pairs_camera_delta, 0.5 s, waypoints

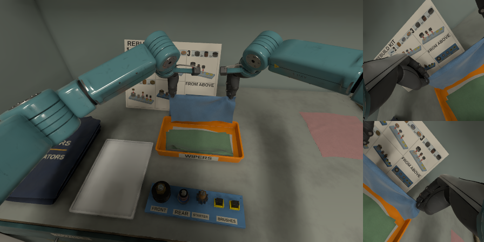R 176 -99 619, 0 71 70, 0 -70 71, 0, tips 15 34 123, 22 46 124, 4 51 124. L -31 -98 619, 0 71 70, 0 70 -71, 1, tips 15 -43 123, 21 -55 125, 5 -63 124. Base. Head 7 45. Camera 540, 0 -71 -70

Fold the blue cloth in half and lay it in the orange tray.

R: position x=+0 y=+26 z=+32 rotation rx=+0.2 ry=-1.6 rz=-1.6 thumb thumb_x=+1 thumb_y=+6 thumb_z=-2 index index_x=-1 index_y=-5 index_z=-2 middle middle_x=+0 middle_y=+1 middle_z=+0 | L: position x=+0 y=+31 z=+26 rotation rx=+0.2 ry=-1.5 rz=-1.3 grip=-1 thumb thumb_x=+1 thumb_y=-5 thumb_z=-2 index index_x=+0 index_y=+4 index_z=-1 middle middle_x=+0 middle_y=-1 middle_z=+0 | head pan=+0.1 tilt=+0.0
